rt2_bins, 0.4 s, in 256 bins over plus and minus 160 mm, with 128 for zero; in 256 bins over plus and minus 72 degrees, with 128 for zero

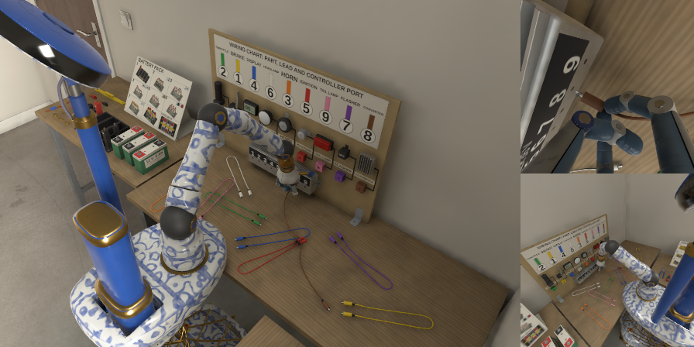R 597 -27 56, 25 0 -97, -97 -1 -25, 14, tips 0 29 102, 8 0 133, -8 0 133. Base. Camera -415 -755 1236, 56 50 -66, 67 -74 1

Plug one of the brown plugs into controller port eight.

0 135 128 128 128 128 128 254 128 128 128 128 128 128 128 128 128 128 128 128
